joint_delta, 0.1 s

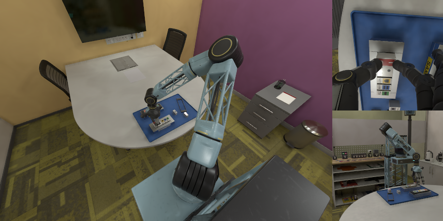R joints 58 54 61 127 108 -48 -128, 562 -83 847, 1 0 -100, 100 1 1, 21, tips 0 -23 176, 30 97 176, 0 20 178, -30 95 177. Torso joints 506. Camera 6 161 1655, 56 -36 -75, -54 -84 0

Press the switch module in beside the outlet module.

R496504493500491504506485t500530485i500500500m500456474r500500500
